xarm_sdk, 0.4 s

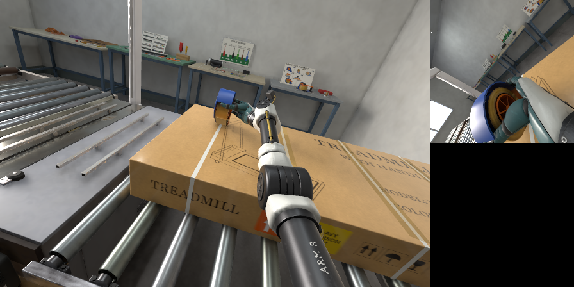R 749 -660 153, 89 46 -3, 45 -89 -9, 96, tips 19 -18 119, 23 113 118, 5 116 118, -12 122 113, -28 112 97. Base. Head -42 16. Camera 206 -65 383, 61 -64 -47, -64 -74 19
arm.set_servo_cartesian([749.3, -660.3, 153.2, -105.5, -84.6, -47.3])
arm.set_gripper_position(850)
arm.move_thumb(18.5, -18.3, 118.8)
arm.move_index(23.2, 113.3, 118.3)
arm.move_middle(5.2, 116.1, 118.4)
arm.move_ring(-11.8, 121.7, 112.9)
arm.move_little(-28.0, 111.6, 97.2)
base.move(0.0, 0.0, 0.0)
head.move(-42.1, 16.0)

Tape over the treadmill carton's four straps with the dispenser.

arm.set_servo_cartesian([749.0, -659.2, 146.1, -103.6, -82.9, -49.2])
arm.move_thumb(20.8, 10.2, 125.8)
arm.move_index(21.1, 95.1, 123.5)
arm.move_middle(4.2, 105.6, 120.0)
arm.move_ring(-12.1, 113.2, 116.9)
arm.move_little(-28.0, 111.6, 97.5)
base.move(-24.8, 32.8, 0.0)
head.move(-42.2, 16.0)
